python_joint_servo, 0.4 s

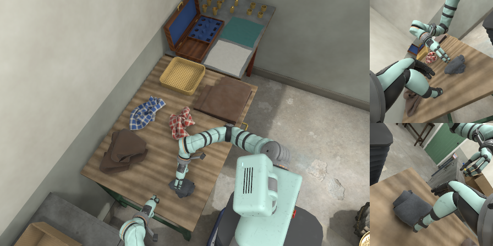R joints 57 32 -29 112 112 -108 13, 434 -29 911, 0 2 -100, -3 100 2, 81, tips 13 -11 103, 18 88 105, 3 90 105. L joints 61 73 -34 113 134 -72 -13, 468 157 989, 4 -21 -98, -16 96 -21, 35, tips 13 -15 105, 18 -63 106, 4 -63 106. Torso joints 186. Base. Camera 185 302 2148, 26 -43 -86, -89 -45 -5
right.servo_j([0.998, 0.565, -0.514, 1.961, 1.957, -1.884, 0.224])
right.gripper.move(0.081)
right.move_thumb(0.013, -0.011, 0.103)
right.move_index(0.018, 0.088, 0.105)
right.move_middle(0.003, 0.090, 0.105)
left.servo_j([1.070, 1.272, -0.601, 1.969, 2.335, -1.255, -0.227])
left.gripper.move(0.035)
left.move_thumb(0.013, -0.015, 0.105)
left.move_index(0.018, -0.063, 0.106)
left.move_middle(0.004, -0.063, 0.106)
torso.move(0.186)
base.move(0.000, 0.000, 0.000)

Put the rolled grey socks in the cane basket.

right.servo_j([0.953, 0.573, -0.472, 1.972, 1.963, -1.857, 0.175])
right.move_thumb(0.013, -0.010, 0.103)
right.move_index(0.018, 0.089, 0.105)
right.move_middle(0.004, 0.089, 0.105)
left.servo_j([1.071, 1.272, -0.602, 1.969, 2.335, -1.255, -0.226])
left.move_index(0.018, -0.063, 0.105)
